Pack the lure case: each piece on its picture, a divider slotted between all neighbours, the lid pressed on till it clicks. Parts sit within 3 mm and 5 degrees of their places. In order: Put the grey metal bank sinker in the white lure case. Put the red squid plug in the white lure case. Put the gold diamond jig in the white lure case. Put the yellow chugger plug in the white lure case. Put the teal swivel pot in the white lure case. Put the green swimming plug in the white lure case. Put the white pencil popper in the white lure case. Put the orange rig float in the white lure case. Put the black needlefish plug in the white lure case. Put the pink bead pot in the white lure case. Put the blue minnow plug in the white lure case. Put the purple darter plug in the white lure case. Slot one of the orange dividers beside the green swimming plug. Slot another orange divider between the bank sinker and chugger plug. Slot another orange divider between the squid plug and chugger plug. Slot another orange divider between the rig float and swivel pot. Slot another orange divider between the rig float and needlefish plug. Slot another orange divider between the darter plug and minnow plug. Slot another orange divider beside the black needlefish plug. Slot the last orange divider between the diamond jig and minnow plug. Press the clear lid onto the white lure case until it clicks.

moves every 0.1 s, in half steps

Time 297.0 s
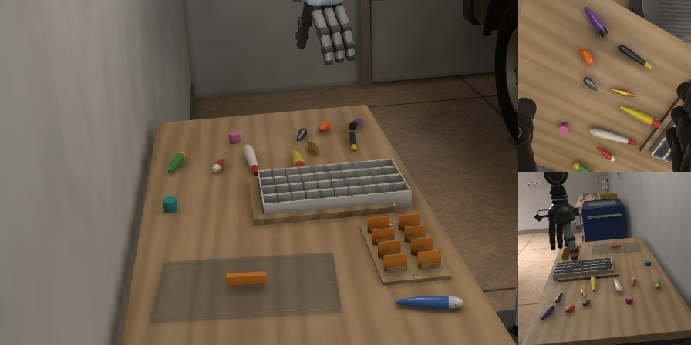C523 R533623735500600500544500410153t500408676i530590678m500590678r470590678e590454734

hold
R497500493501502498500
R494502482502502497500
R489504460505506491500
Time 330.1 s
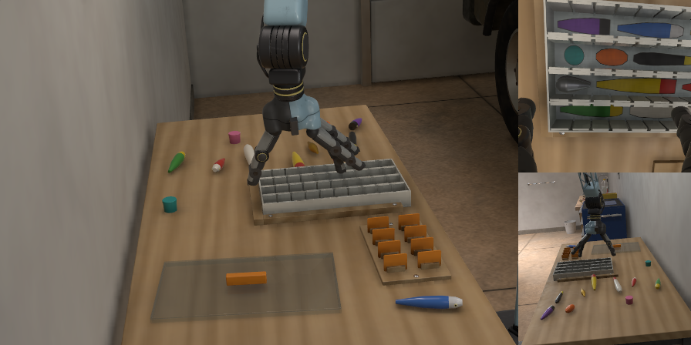C523 R509662634503598519600496505153t500407676i530625657m500590678r470624657e533492672

R434502469523498512500
R457500478516498508500
R477500491
R492500498503500502500
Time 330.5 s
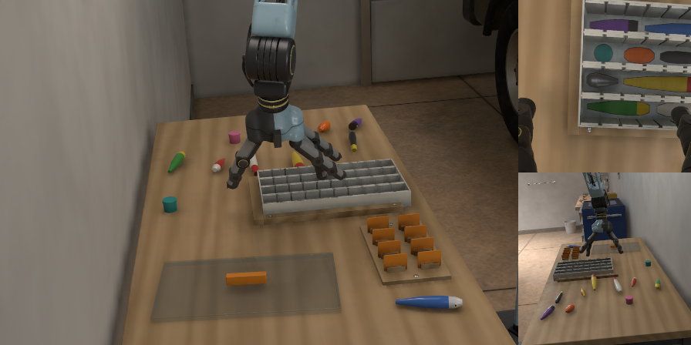C523 R501663630499596529600499505153t500407676i530625657m500590678r470624657e531496660

hold
hold
R493496512497510501500t500502500m500498500
R482492533496526500500t500505500m500494500
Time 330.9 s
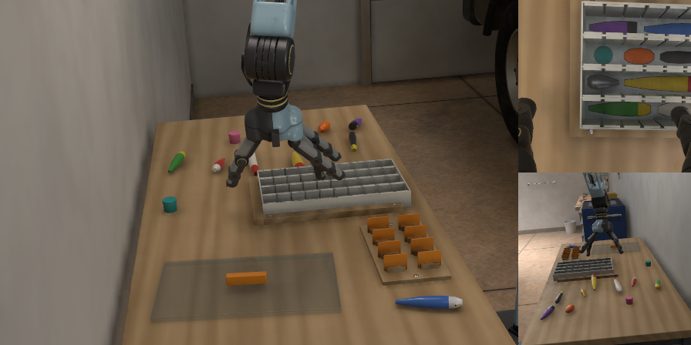C523 R500662632500596528600500500153t500408676i530625657m500589678r470624657e531496660

R465486568493550500500t500508500m500491500
R452484593489572503500t500510500m500490500e505506606
R441488612486588503500t500511500m500490500
R439494622485596505500t500509500m500490500
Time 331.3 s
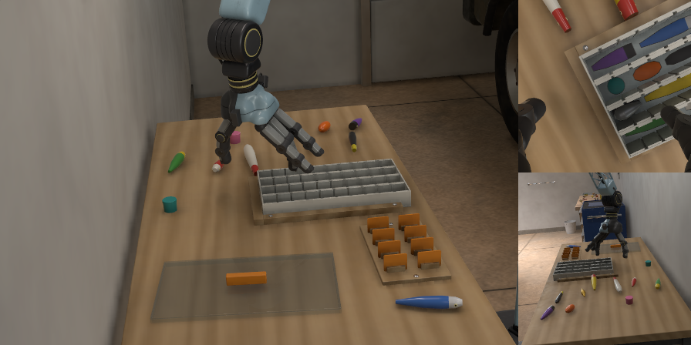C523 R490659651511598518586500449132t500420677i530625657m500576678r470624657e532497679

R438498624485598509500t500507500m500489500
R436498623488596512500t500506499m500489500
R439502622490596513500t500506499m500489500
R439506622492596514500t500507499m500489500e523518580
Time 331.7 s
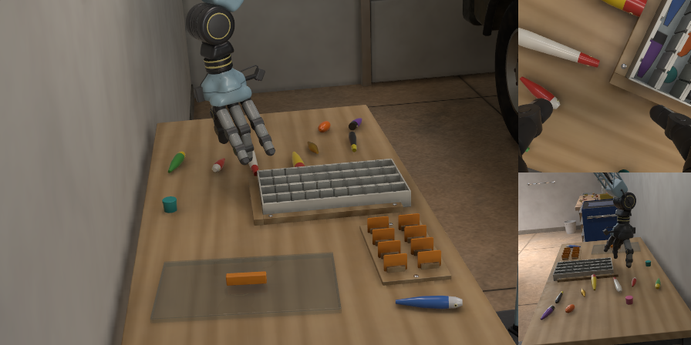C523 R477660676510600502533498405112t500428676i530625657m500563678r470624657e536500700

R443512615495590516500t500508500m500495500e520518564
R450516603498582515500t500509500m500495500
R464514574500560512500t500509500m500496500
R475510548502538508500t500509500
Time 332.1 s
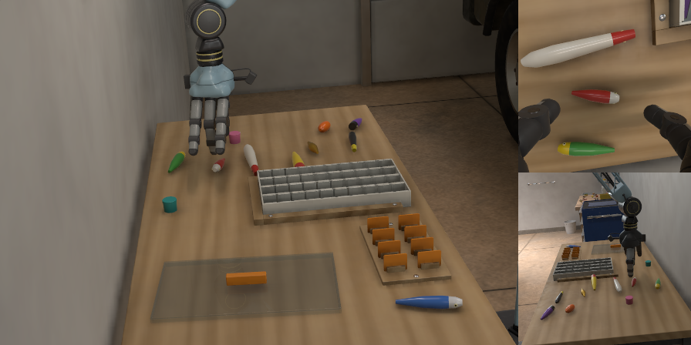C523 R468662695501600497481497402096t500437676i530625657m500556678r470624657e539504710

R487506520502518504500t500499500m500496500
R497502505t500505500i500495504m500486499r500498502
Rt500499500i500500499m500499500r500500499
Rt500504500i500501499m500503500
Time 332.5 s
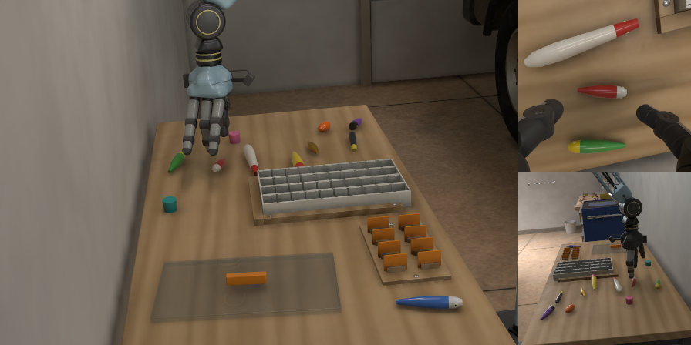C523 R467663697500600498476498403087t500439676i530622659m500549678r470622659e539504710

Rt500504500r500502498
Rt500504500r500503497
R500506500r500503497
R500516500r500505496
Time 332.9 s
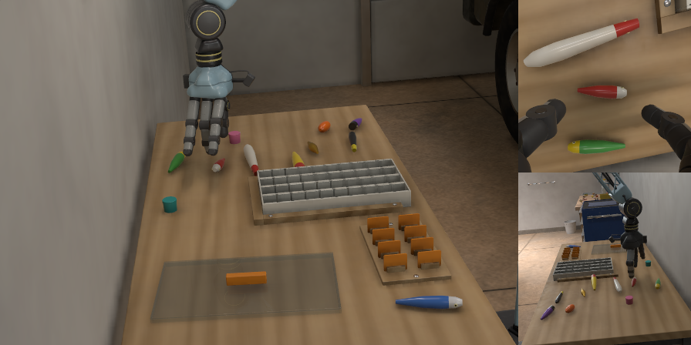C523 R467664697499600498476498403088t500443676i530625657m500554678r470620661e539504710

R502532501r500503497
R502550501
R502552501r500505496
R500542500r500503497
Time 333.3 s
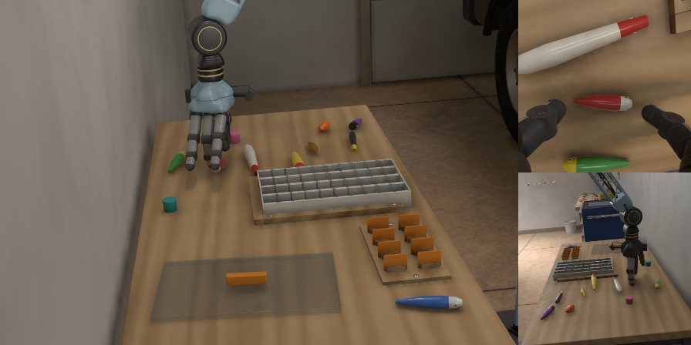C523 R467673697500600498476498403088t500443676i530625657m500554678r470621660e537511709

R499528502
R502524501r500505496
R500518500t500503500m500497500r500505496
R498512499t500502500i500499501m500496500
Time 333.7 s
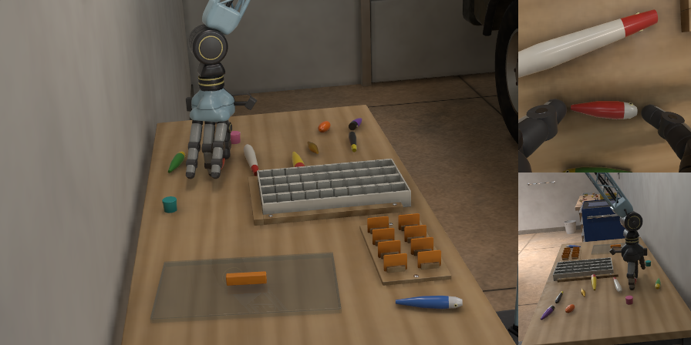C523 R467677697500600498476498403086t500444676i530625657m500553678r470623659e536516709

R501506498t500505500i500495504m500491500r500499500
R501504498t500502500i500501500m500499500r500501499
Rt500502500i500501499
Rt500502500
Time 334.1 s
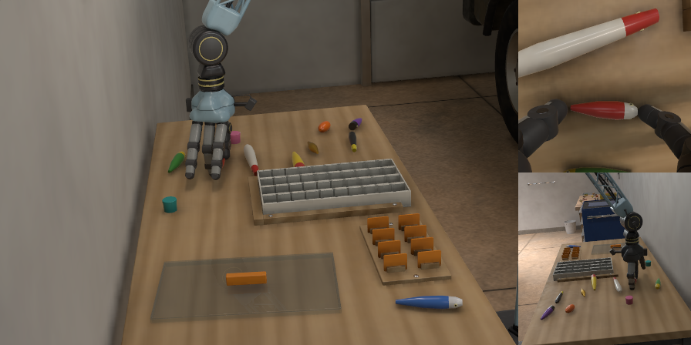C523 R467678697500600499476498403083t500444676i530624657m500551678r470625657e535516708

Rt500503500i500501499
Rt500504500m500496500
R501500498t500505500m500495500
Rt500505500m500495500
Rt500505500m500497500
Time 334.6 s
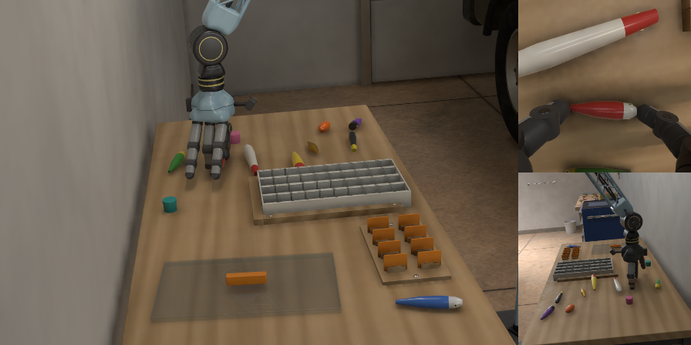C523 R467678697500600498476498403076t500447676i530624657m500547678r470625657e535516708

Rt500505500
R500500500t500502500i500500501m500497500
Rt500504500i500495504m500493500r500496504
R500498500i500493506r500493506
R502494501i500492506m500493499r500493506
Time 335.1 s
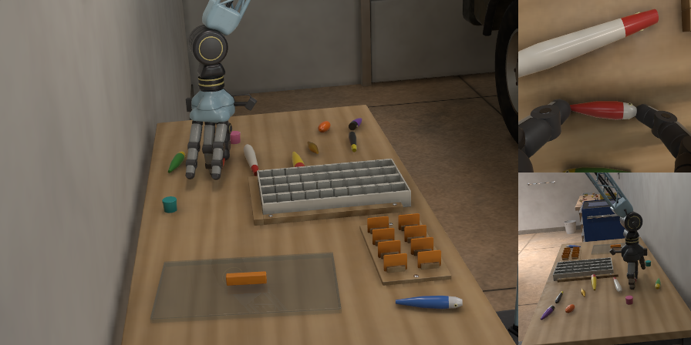C523 R467677697500600498476498403074t500448676i530621660m500546678r470622660e536516709

R500490500t500505500i500492506r500493506
R501476498i500492506r500494505
R505460496500496500500i500493505
R517442487500488500500i500493505r500498501
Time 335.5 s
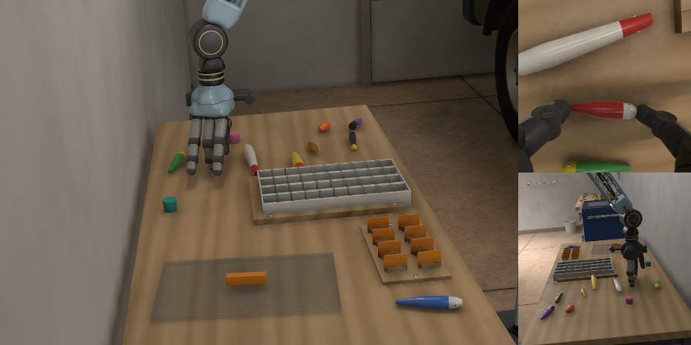C523 R467673697499600498477498403074t500448676i530612667m500545678r470614666e537511709

R539434475500476500500
R560438459500460500500i500496503
R581454444498446499500e524430503
R595472437498436499500e520442498
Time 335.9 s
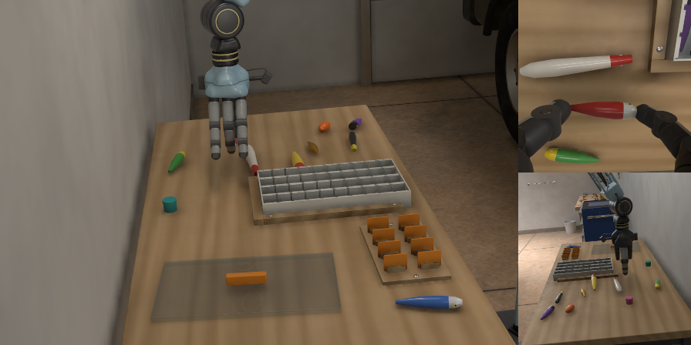C523 R479661689500600498503498400074t500449676i530606671m500545678r470608670e541496709

R600486432500434500500e513452487
R601494431501432498500e505460473
R601498428499432497500
R601500431499432497500
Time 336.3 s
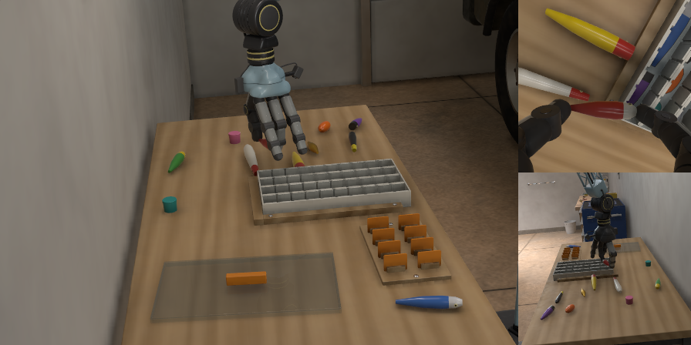C523 R499659675501600498550498413074t500449676i530606671m500545678r470608670e543486703

R601500431498434499500
R599500431500436500500
R594500436501440498500
R586502440501444498500
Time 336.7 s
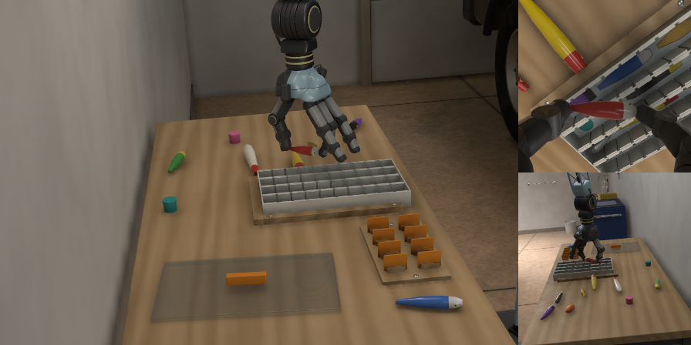C523 R520659661501600499583498445074t500449676i530606671m500545678r470608670e541479686

R572504452501452498500e491488419
R560506459501460498500e493496446
R554508465499466497500e494506480
R558512463498464499500e492520516
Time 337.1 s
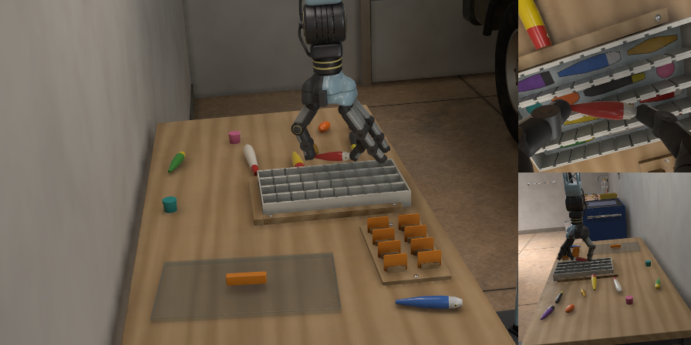C523 R533660652503600499596497473074t500449676i530606671m500545678r470608670e539478673

R564516457500458500500e488532530
R563518454500456500500e485538521
R551516463500466500500e486530503
R534510476498480499500
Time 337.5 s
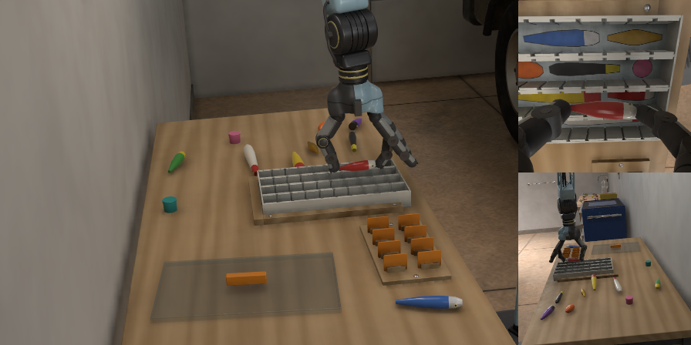C523 R545663643503600500600497501074t500449676i530606671m500546678r470608670e537484677

R516504489498490499500
hold
hold
hold
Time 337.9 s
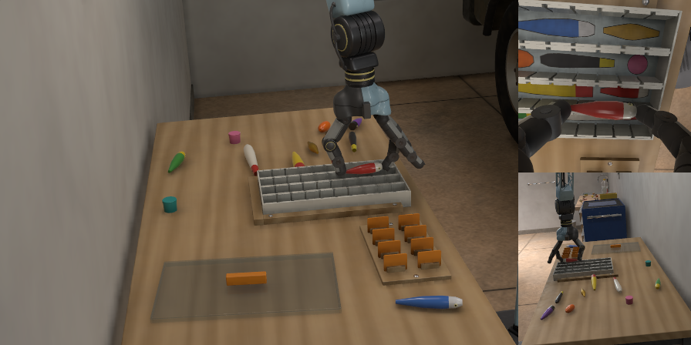C523 R547664642503600500600497506074t500449676i530606671m500546678r470608670e536485676

R499518502
R499536502
R500546500
R498542499
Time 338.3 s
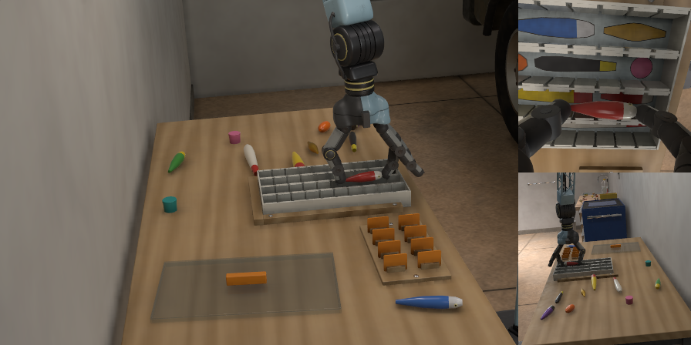C523 R547670642503600500600497505074t500449676i530606671m500545678r470608670e534492678

R502534501
R500526500
R499518502
R500512500
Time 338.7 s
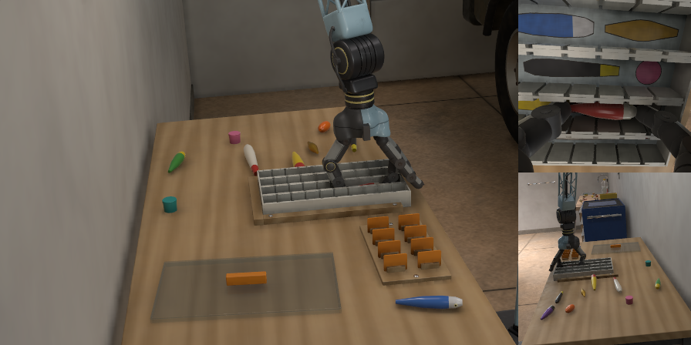C523 R547676642503600500600497505074t500449676i530606671m500545678r470608670e532498680

R500506500
hold
R500502500500500500500
hold
